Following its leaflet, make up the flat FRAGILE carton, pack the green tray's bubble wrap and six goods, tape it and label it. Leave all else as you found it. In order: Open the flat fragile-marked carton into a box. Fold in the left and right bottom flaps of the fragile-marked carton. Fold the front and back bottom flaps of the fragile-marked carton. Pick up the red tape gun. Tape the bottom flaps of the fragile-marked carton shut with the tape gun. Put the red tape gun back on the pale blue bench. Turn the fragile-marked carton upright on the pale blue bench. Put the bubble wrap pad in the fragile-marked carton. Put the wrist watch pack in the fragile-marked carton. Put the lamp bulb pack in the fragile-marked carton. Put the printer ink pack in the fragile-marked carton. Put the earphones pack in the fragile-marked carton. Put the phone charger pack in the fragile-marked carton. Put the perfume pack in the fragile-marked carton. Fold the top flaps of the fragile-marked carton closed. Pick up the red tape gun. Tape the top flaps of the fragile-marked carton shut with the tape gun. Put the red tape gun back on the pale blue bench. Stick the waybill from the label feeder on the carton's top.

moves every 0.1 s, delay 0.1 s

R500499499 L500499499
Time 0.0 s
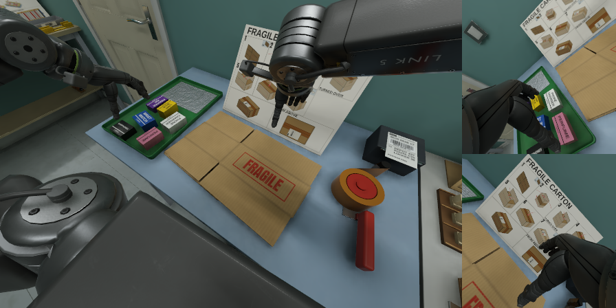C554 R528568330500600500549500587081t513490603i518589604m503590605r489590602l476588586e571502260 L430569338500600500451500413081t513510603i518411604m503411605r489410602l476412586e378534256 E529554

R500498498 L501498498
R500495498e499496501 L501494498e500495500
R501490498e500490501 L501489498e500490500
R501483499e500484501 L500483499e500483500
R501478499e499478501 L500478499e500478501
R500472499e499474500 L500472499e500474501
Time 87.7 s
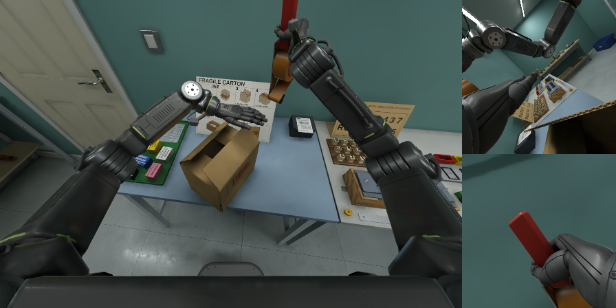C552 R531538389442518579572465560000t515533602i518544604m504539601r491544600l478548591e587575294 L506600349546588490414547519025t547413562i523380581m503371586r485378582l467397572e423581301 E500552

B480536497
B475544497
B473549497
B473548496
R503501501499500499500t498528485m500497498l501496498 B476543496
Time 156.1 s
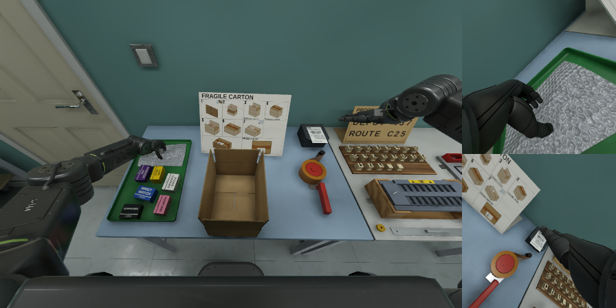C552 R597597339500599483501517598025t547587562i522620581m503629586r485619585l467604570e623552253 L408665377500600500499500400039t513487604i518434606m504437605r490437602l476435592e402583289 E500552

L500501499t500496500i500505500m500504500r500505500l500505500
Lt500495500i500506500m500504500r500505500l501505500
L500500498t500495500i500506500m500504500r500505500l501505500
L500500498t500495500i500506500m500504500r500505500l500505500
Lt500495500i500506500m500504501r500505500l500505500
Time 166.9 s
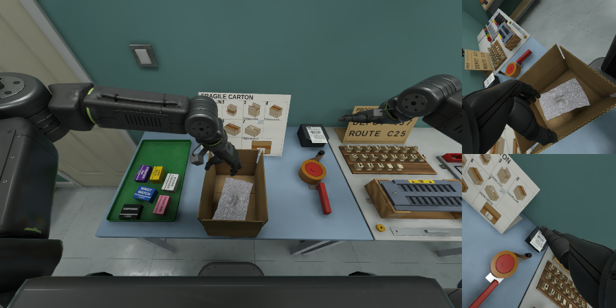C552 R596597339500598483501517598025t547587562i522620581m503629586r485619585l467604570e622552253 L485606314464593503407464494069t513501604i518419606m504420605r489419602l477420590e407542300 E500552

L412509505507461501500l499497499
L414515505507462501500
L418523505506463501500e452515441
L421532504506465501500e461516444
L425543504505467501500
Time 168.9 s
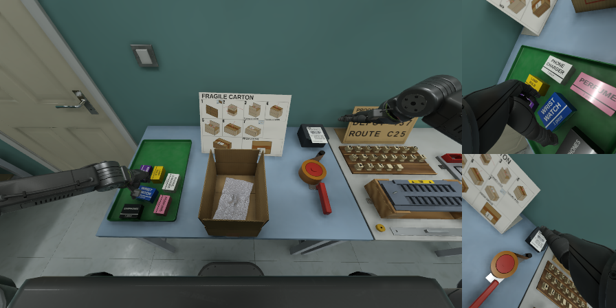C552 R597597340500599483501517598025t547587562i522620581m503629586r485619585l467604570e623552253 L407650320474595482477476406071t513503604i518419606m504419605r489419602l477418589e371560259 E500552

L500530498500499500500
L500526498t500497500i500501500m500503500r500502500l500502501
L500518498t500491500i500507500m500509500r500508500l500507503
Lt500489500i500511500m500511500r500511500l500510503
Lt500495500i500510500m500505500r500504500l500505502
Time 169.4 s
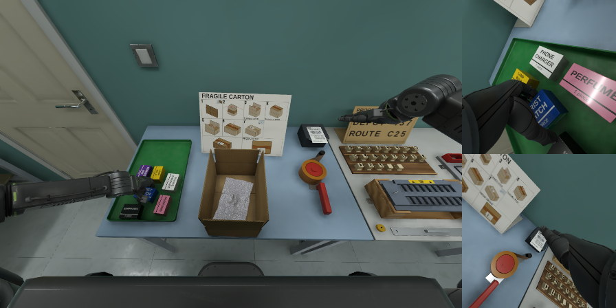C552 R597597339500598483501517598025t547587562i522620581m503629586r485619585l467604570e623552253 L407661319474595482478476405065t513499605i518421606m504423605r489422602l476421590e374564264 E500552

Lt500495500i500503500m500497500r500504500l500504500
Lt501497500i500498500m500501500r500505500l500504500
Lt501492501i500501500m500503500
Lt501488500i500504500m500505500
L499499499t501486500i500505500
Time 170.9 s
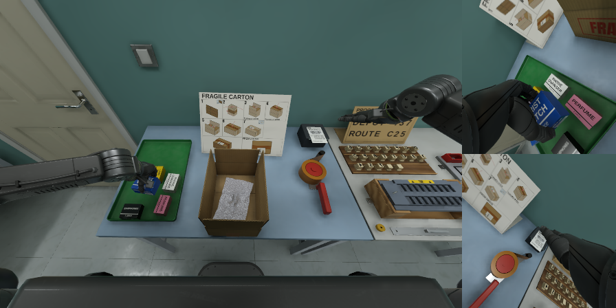C552 R597597340500598483501517598025t547587562i522620581m503629586r485619585l467604570e623552253 L424630316473594478485474405053t513494604i518429605m504429605r490431602l476432592e373556264 E500552

L569451481497494504500e553442569
L568455480496494504500e566430566
L569462478495495503500e578426557
L571468477495496501500e588426545
L574477475494497499500e594431533
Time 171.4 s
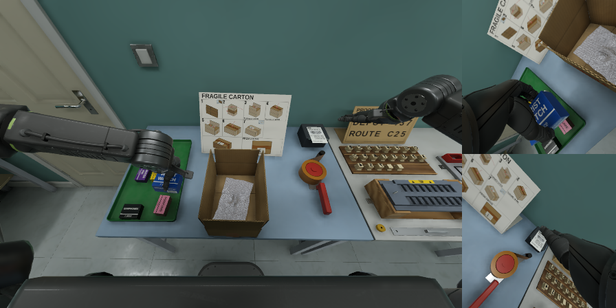C552 R597597339500598483501517598025t547587562i522620581m503629586r485619585l467604570e623552253 L452612309471592472494469405053t512494604i518429605m504429605r490431602l476432592e393535289 E500552

L577484474493498497500e596443522
L578489474492499496500e590460515
L576492474492500495500e577480512
L556495480494500496500e552493508
L532498487496500497500e528500505
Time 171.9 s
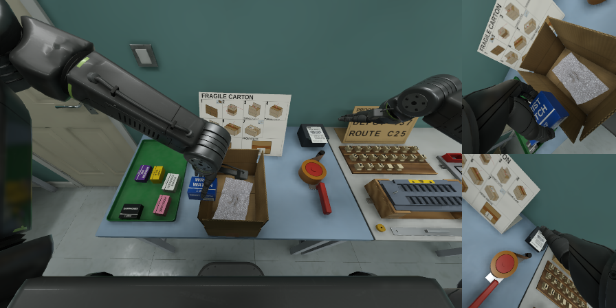C552 R597597339500598483501517598025t547587562i522620581m503629586r485619585l467604570e622552253 L482605299474589463495461408053t512494604i518429605m504429605r490431602l476432592e428514299 E500552

Le511501502
hold
hold
Lt501487500
L500503499
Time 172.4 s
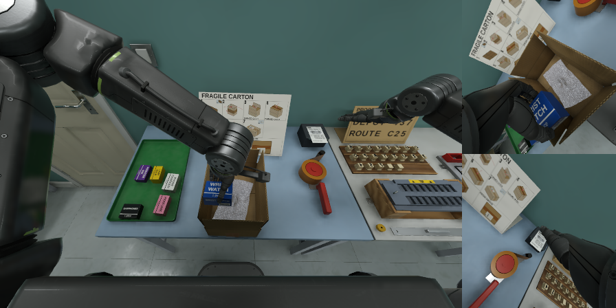C552 R596597339500598483501517598025t547587562i522620581m503629586r485619585l467604570e623552253 L490604296476589460494458410053t512494604i518429605m504429605r490431602l476432592e435514300 E500552

L500524498
L499547497500500499500e512535518
L499563497e514553523
L499569498e514560522
L499570498e509568519
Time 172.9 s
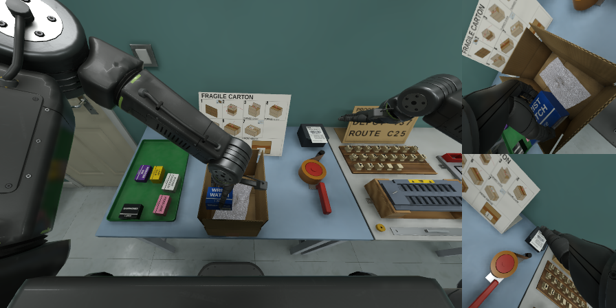C552 R596597339500599483501517599025t547587562i522620581m503629586r485619585l467604570e622552253 L490616296476588460494457410053t512494605i518429605m504429605r490431602l476432592e438522304 E500552

L499569497e505568515
L499568497e500572510
L499565497t499488499e501569504
L499557498e498561500
L499546498e496551497
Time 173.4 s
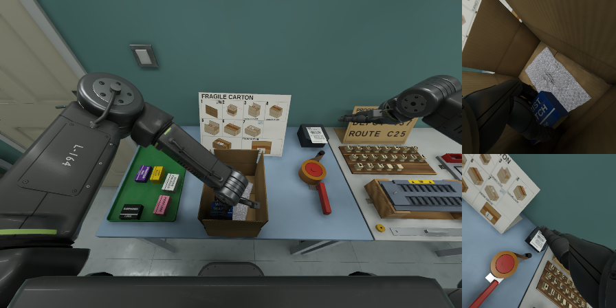C552 R596597339500598483501517598025t547587562i522620581m503629586r485619585l467604570e622552253 L490643296476588460494457410053t512494605i518429605m504429605r490431602l476432592e440550310 E500552

L499535499e497539496
L499527499t499491500i500504500m500503500r500502500
L499517499t500497500i500501500m500501500r500501500
L499509498t500501500i500499500m500499500r500499500
Lt500501500i500499500m500499500l500498500
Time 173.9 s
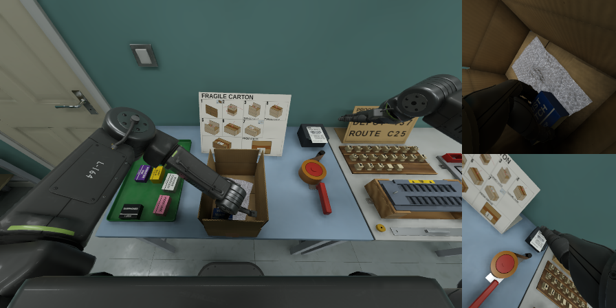C552 R596597339500598483501517598025t547587562i522620581m503629586r485619585l467604570e622552253 L491658295477589460494457410054t512495604i518428605m504429605r490430602l476432592e440564309 E500552

Lt500502500i500498500m500498500r500498500l500497500
Lt500502500i500498500m500498500r500497500l500497500
Lt500504500i500497500m500497500r500496500l500498500
Lt500502500i500497500m500496500r500494500l501498500
L499497499l501496499
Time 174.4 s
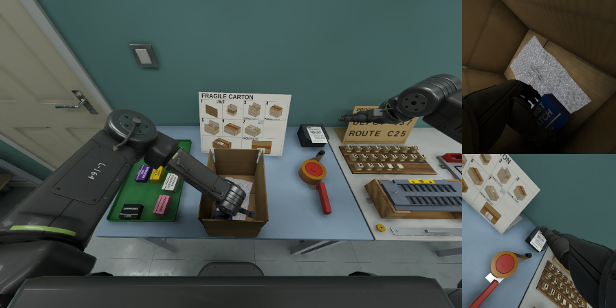C552 R596597339500598483501517598025t547587562i522620581m503629586r485619585l467604570e622552253 L490659295477589460494458410060t512498604i518425605m504426605r490427602l476428592e440565309 E500552

L499485499l501496499
L499470499l500496499
L499449500l500497499e492465503
L499433499e488452503
L498421499e493434499
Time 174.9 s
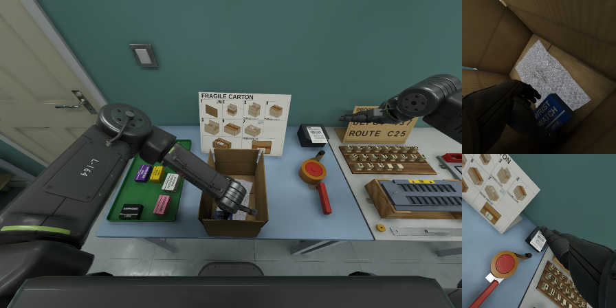C552 R596597339500598483501517598025t547587562i522620581m503629586r485619585l467604570e622552253 L490653295477589460494458410064t512499604i518423605m504423605r489422602l477423591e438560309 E500552

L498415499e493424494
L498413499e495416487
L495415500500498501500t501497500i500502500m500503500r500503500l500502501e493416479
L485430504502491500500i500501500m500501500r500504500l500503501e487424474
L472450511504482499500t501492500i500504500m500502500r500503500e476441473
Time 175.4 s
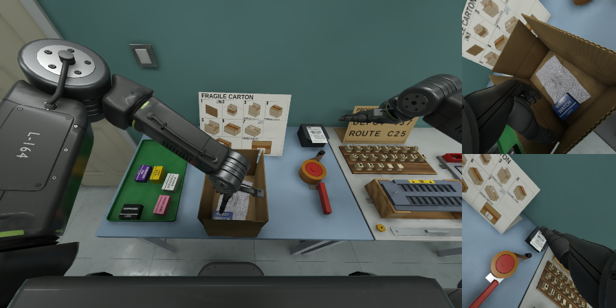C552 R596597339500598483501517598025t547587562i522620581m503629586r485619585l467604570e622552253 L490622296477589461494458409064t512499604i518423605m504423605r490422602l477422590e434531306 E500552

L454474520507472498500t500499500i499500500e463465476
L441493527510463498500t500495500i500503500m500503500
L433507532512458497500t500501500i500501500m500501500
L430515533512456497500
L430521533512456496500
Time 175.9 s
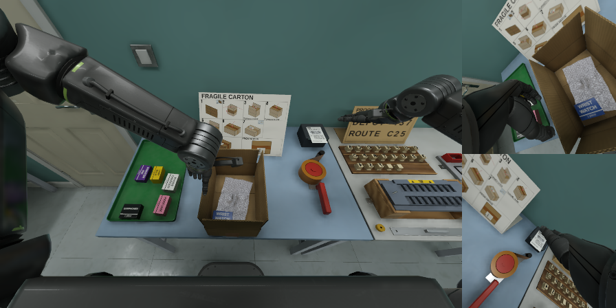C552 R596597339500598483501517598025t547587562i522620581m503629586r485619585l467604570e622552253 L474608305494593464527467410054t513493605i518427605m504426605r490426602l477425591e419517298 E500552

L430526533511457495500
L430532534511458494500
L431538534510459493500
L431543535509459493500e451551479
L432547535509460492500e454560477
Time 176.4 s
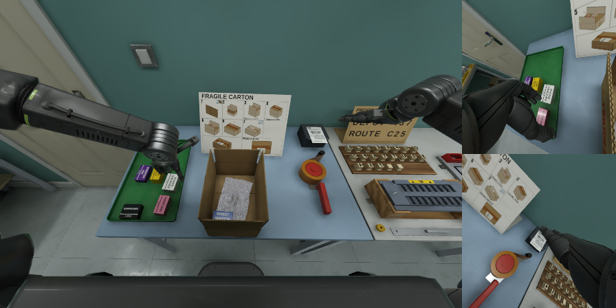C552 R597597339500598483501517598025t547587562i522620581m503629586r485619585l467604570e623552253 L451617318516597480569474432055t513494604i518427605m504426605r490426602l477425591e399526291 E500552

L431549535508460491500e459566474
L431550534509460491500
Re499501502 L431550534509461491500e477556478
L435547532508463491500e486550483
L451535522506473494500
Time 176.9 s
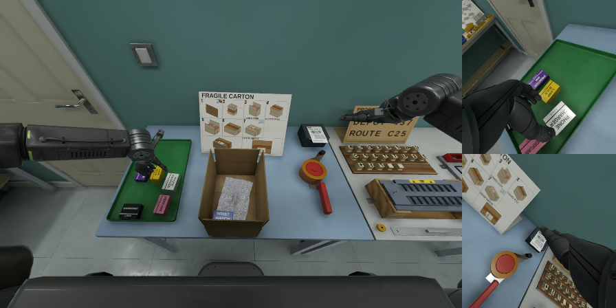C552 R597596339500599483501517599025t547587562i522620581m503629586r485619585l467604570e623551253 L424636335535594507592467478055t513494604i518427605m504426605r490426602l477425591e384548282 E500552

L470520511504483497500
hold
hold
hold
hold
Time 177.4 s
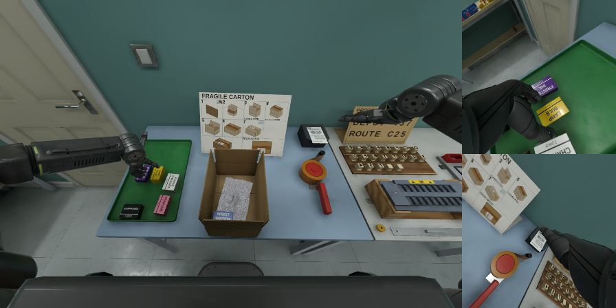C552 R597597339500598483501517598025t547587562i522620581m503629586r485619585l467604570e623551253 L411646341537591520593463499055t513494604i518427605m504426605r490426602l477425591e382558278 E500552

hold
hold
L501514500500501500500
L502527501500502500500
L503534501
L502533500
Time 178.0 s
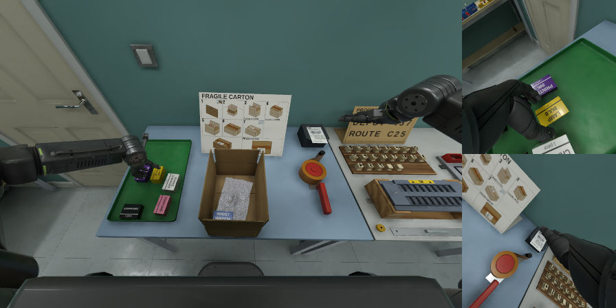C552 R597597339500599483501517598025t547587562i522620581m503629586r485619585l467604570e623551253 L412649342536591520593463499055t513494604i518427605m504426605r490426602l477425591e383560280 E500552

L501530499
L500526499t500497500i500502500m500503500r500503500l500503500
L500518499t500492500i500508500m500508500r500508500l500509500
Lt500497500i500505500m500506500r500506500l500505500
Lt500494500m500501500r500506500l500504500
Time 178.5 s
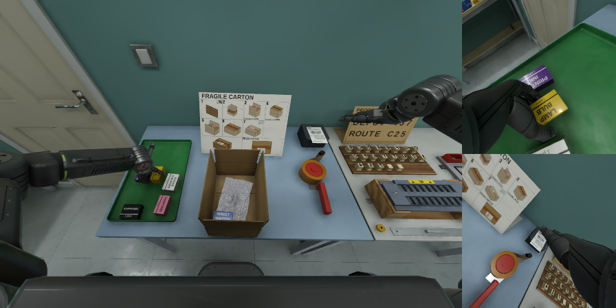C552 R597597339500598483501517598025t547587562i522620581m503629586r485619585l467604570e623551253 L412661342537591520593463498049t513491605i518430605m504430605r490429602l477429592e386566283 E500552

Lt500489499i500504500m500502500r500505500l500503500
Lt500487498i500506499m500503499
L499497499r500502500l500502500e500496501
L499484499t500489498i500507499m500505499r500503499l500503500e497489500
L499466499
